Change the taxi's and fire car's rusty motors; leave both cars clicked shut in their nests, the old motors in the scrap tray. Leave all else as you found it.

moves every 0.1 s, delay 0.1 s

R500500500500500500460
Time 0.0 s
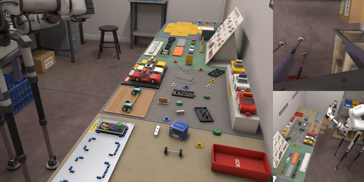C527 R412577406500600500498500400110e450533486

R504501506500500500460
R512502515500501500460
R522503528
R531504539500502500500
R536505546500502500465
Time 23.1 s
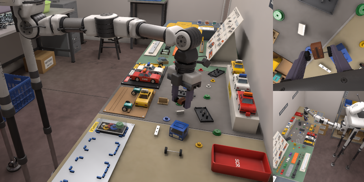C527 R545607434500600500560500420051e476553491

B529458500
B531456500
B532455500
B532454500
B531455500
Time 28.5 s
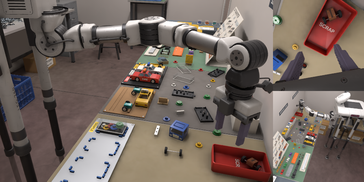C527 R561602388501600501542500409065e516549468

R443506520500516501500
R443506520500516501500
R443505520500517501500
R443505519500517501500
R443506519500516501500
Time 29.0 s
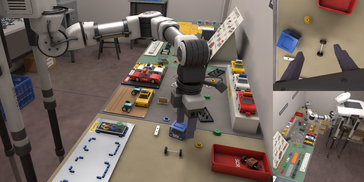C527 R532605399501600500514500401065e514549487

R442506520500516501500
R442506520500516501500e494506523
R445505519500516501500e495507518
R450505517500515502500
R460504513500512501500
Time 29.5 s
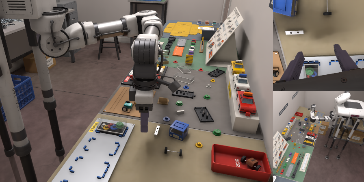C527 R503607408502600500487500401065e511550498

R472504509500508501500
R485502505500504501500
hold
R499500500
hold
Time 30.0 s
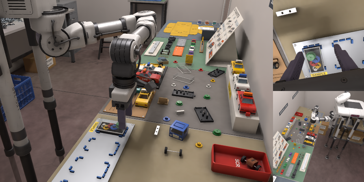C527 R493608412500600500477500403065e510551500

hold
B500502500
B499506500
B499513500
B499521500
B499528500
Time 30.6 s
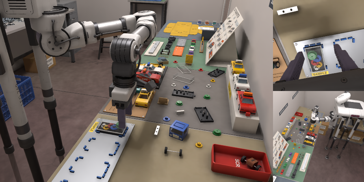C527 R493608415500600500477500403065e510551504

B498534500
B498538500
B497541500
B497542500
B498542500
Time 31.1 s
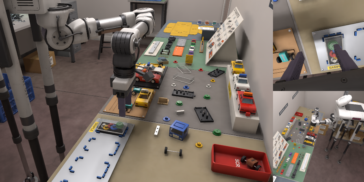C527 R492608433500600500477500403065e509551523

B498541500
B498538500
B498534500
B499528500
B499521500
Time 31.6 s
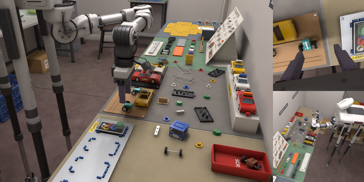C527 R491608451500600500477500403065e509551539

B499514500
hold
hold
hold
hold
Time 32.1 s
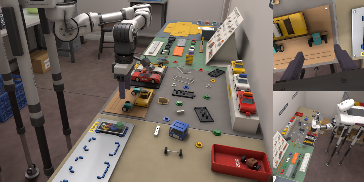C527 R491608458500600500477500403065e508551545

hold
R501512501
R501523502
R501526502
R501519502
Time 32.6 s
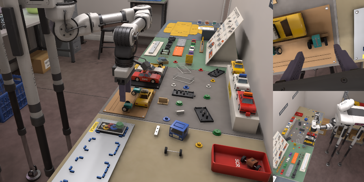C527 R491613458500600500477500403065e508553545

R500510501
hold
R500500500
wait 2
R501508499
R501515499
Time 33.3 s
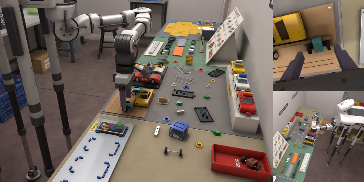C527 R491618458500600500477500403065e508556546

R501516499
R500511500500500500476
R500506500
hold
R500501500
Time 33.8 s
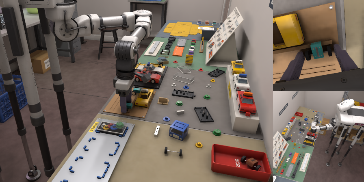C527 R492624458500600500477500403058e509558545

hold
hold
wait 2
R500489500
R501477502
R503465513
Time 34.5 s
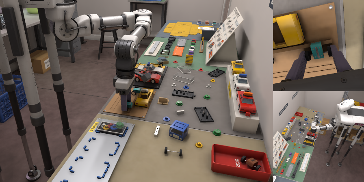C527 R492621458500600500477500403051e509558545

R506462526
R510469541e477491545
R512480551e468497555
R513490557500501501500e461503557
R514494559
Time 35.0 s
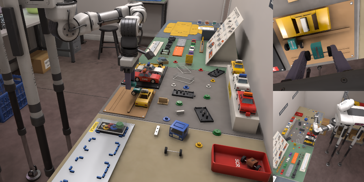C527 R496607476500600499477499403051e500552562

R514496559
R514497559
R514497559501501500500
R514497559
R514497559
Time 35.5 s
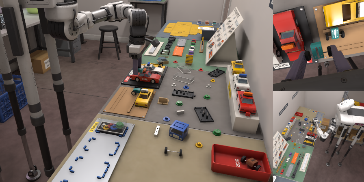C527 R503605505500600499475499403051e475554588

R513497559
R513497559
R514497558500501500500e459507515
R514497558e464506511
R513500558e469507508
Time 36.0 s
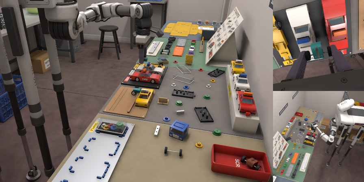C527 R510603538500600499474499403051e447558600

R513506557
R512515553501501500500
R509526539
R505533523
R503529509
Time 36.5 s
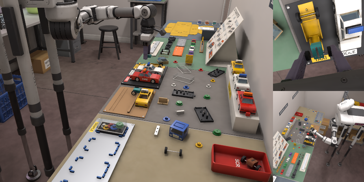C527 R515612560500600500473500404051e437564602

R501519503
hold
hold
R500500500
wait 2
R499503498
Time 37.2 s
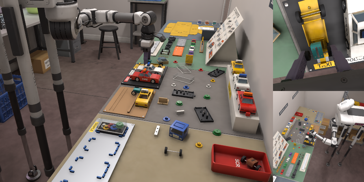C527 R515617561500600500473500404051e436566602

R499505498499500501500
R499506498
R500505499
R500505500
R500505500
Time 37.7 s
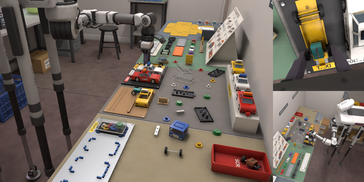C527 R515619560499600499473499404051e437567602

R500505500
hold
hold
R500506500
R500510500
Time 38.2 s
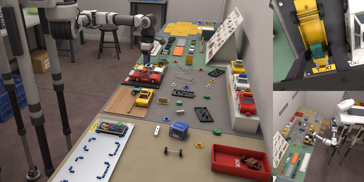C527 R515621560500600499473499404051e436568602

R500512500
R500513501
hold
hold
R500507500
R500502500
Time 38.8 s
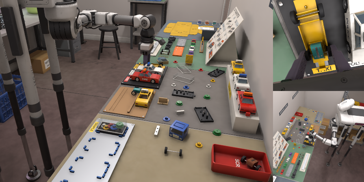C527 R515621560501600500473500404051e436568602

R500500500
R500498501
Re500504500
hold
hold
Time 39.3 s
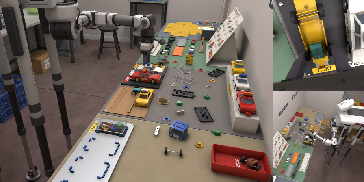C527 R515621560501600500473500404051e436568602

hold
R500500500500500500500
hold
hold
hold
R500500500500500500514
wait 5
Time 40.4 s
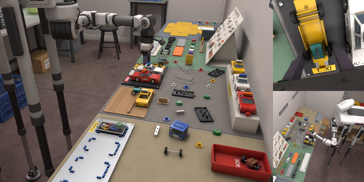C527 R515621560501600500473500404065e436569602

hold
hold
R500489500499500501500
R501478501
R504465503499498500500
R508461506500495500486
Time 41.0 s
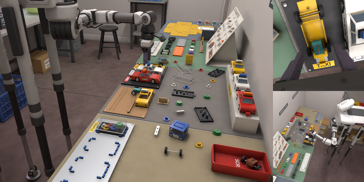C527 R515615561500600499473499404065e437566602

R517470513500490500500
R525485520500485500500
R531500525500482500500
R532507526501482500500
R532513526501482500500
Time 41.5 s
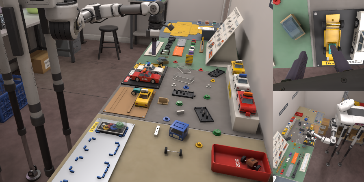C527 R526606569500600499495499400051e443560601

R531515526501482500500
R528517523501483500500
R524517520501486499500
R516515513501491499500
R508512507501495499500
